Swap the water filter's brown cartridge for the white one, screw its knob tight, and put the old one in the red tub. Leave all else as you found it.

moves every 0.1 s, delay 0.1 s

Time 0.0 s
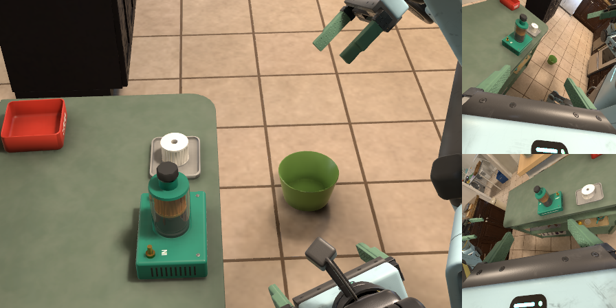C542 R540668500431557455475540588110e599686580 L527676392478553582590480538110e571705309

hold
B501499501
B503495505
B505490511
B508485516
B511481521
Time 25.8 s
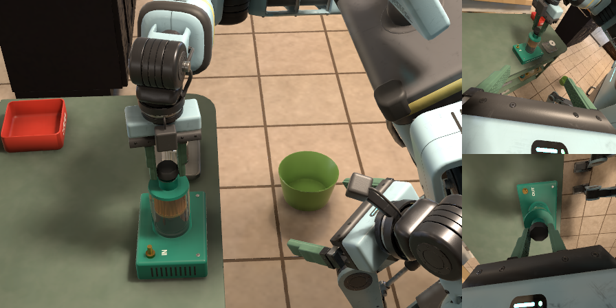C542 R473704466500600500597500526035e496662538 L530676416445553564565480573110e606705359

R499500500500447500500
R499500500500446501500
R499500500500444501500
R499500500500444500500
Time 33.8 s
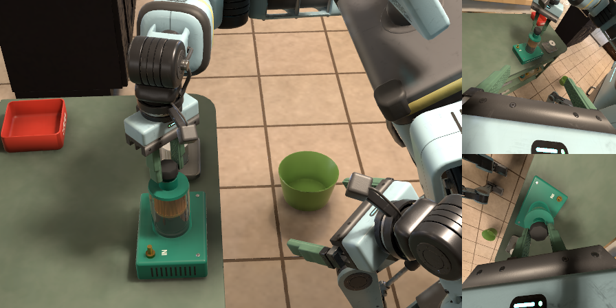C542 R473704466500600501436500423035e496664538 L530676416445553564565480573110e606705359

R500500499499445500500
R501499499500446500500
R501499499501447500500
R500498500500452500500
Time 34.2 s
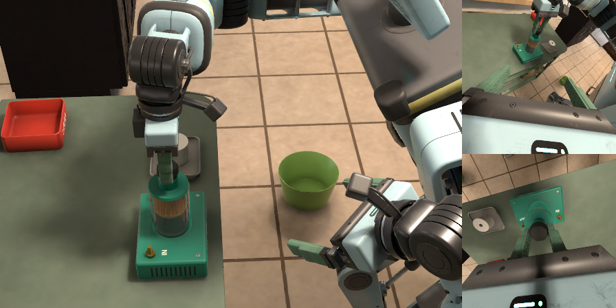C542 R473703466499600500514500401035e496664538 L530676416445553564565480573110e606705359

R500498500500458500500
R500499500500465500500
R500499500500473500500
R500499500500485500500
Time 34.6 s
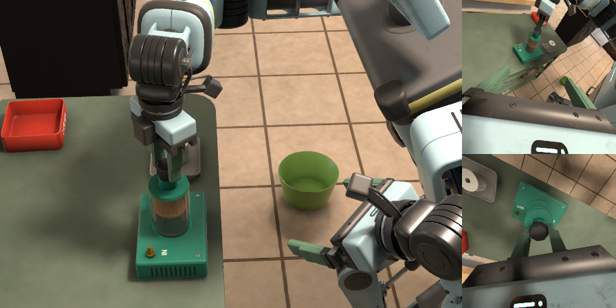C542 R473703466500600500567500425035e496664538 L530676416445553564565480573110e606705359

R500499500500495500500
R500500500
hold
R500499500 L499500500
R500493500 L495502502499499499500
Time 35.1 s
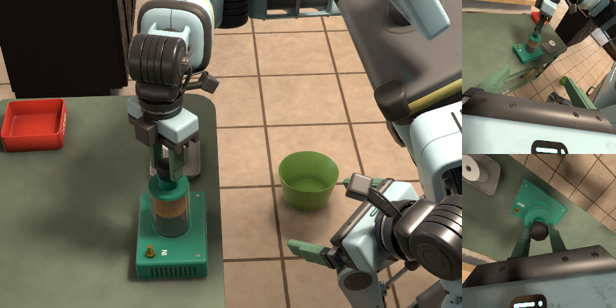C542 R473703466500600500573500432035e496664538 L530676416445553564565480573110e606705359

R500487500 L488504506498498499500
R498483502e501487500 L477508512497496498500
R495483505500502500500e502482501 L467512516495495496497
R490493509500508500500e500490506 L461515520494494495500
